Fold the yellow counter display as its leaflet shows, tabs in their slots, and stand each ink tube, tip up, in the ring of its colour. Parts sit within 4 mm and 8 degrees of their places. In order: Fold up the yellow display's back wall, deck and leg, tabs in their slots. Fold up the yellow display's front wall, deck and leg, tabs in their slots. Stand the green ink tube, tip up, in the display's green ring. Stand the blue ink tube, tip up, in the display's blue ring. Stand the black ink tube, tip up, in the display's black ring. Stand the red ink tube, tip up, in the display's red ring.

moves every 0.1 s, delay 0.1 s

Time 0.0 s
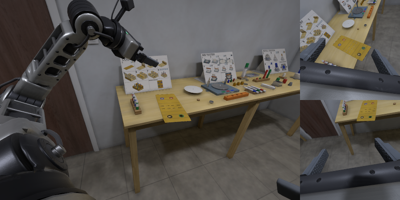C529 R560550280458544579589501547110e593588201 L496517366559543568554543427110e410542320 E544529

hold
B505500495
B518500483
B534499469
L504502502 B546498457
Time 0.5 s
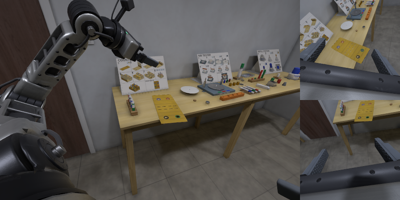C529 R560549280458544579589501546110e593588201 L496517365559542569554543427110e408543318 E544529

R502501500 L503501501 B550498453
B547498455
B538499464
B523499478
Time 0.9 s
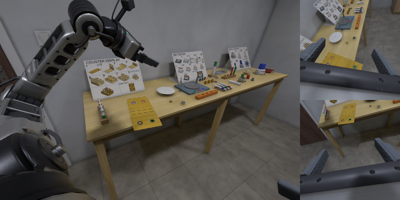C529 R560550280458544579589501547110e593588201 L496518365559543568554543427110e410542320 E544529

B509500493
R498499499 L496498498 B510500500
B524500501
R502501503 B540500501
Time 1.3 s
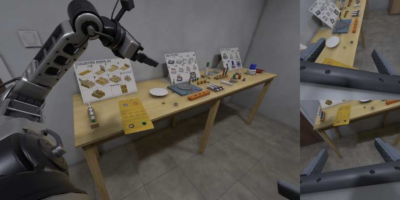C529 R560549280458544580589501546110e593588201 L496517366559542569554543427110e410542320 E544529

B551500501
B556500500
B557500500
B553500500
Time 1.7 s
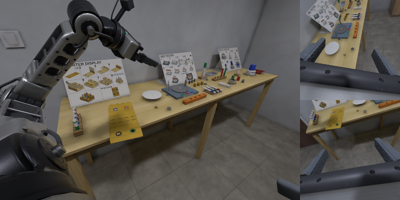C529 R560550280458544579589501546110e591588199 L496517365559543568554543427110e408543318 E544529

L500500500 B544500500
B531500500
B517500501
B505500502
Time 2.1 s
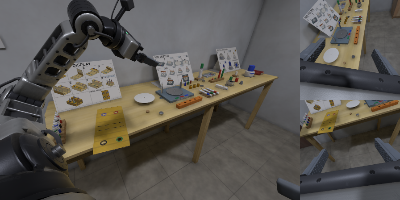C529 R560550280458544579588501547110e592588200 L496518366559543568554543427110e409542319 E544529

B501500507
B503500516
B507500525
R500501501 B511500532
